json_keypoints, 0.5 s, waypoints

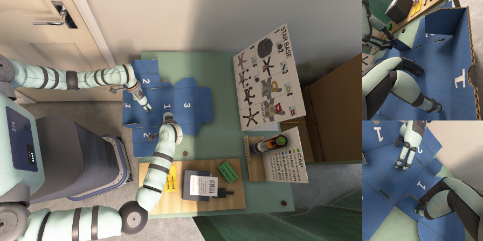R 564 -22 58, -1 -3 -100, 31 95 -3, 0, tips 10 32 104, 14 42 105, 3 43 104. L 478 119 19, -4 10 -99, -47 88 11, 71, tips 12 2 105, 18 -81 105, 2 -83 104. Base. Camera 493 -245 930, 15 24 -96, 94 -33 7
{"right": {"points": [564.8, -18.2, 178.2, 560.9, -31.1, 58.5, 567.2, -12.1, 57.9], "thumb": [10.4, 31.9, 104.0], "index": [14.2, 41.8, 104.9], "middle": [2.9, 43.0, 104.4]}, "left": {"points": [483.6, 106.6, 137.9, 456.9, 158.7, 23.6, 499.9, 78.7, 13.6], "thumb": [12.2, 2.0, 104.7], "index": [18.1, -81.3, 104.8], "middle": [2.2, -82.8, 104.3]}, "base": [0.0, 0.0, 0.000]}

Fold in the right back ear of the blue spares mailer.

{"right": {"points": [544.9, -13.1, 184.6, 548.8, -29.6, 65.4, 554.8, -10.5, 64.6], "thumb": [15.2, 49.4, 97.3], "index": [16.0, 29.1, 99.6], "middle": [3.7, 39.5, 102.9]}, "left": {"points": [485.0, 106.4, 125.8, 455.7, 161.1, 13.6, 497.7, 82.5, 0.5], "thumb": [12.3, 1.9, 104.8], "index": [18.0, -80.5, 104.8], "middle": [4.0, -80.3, 107.6]}}
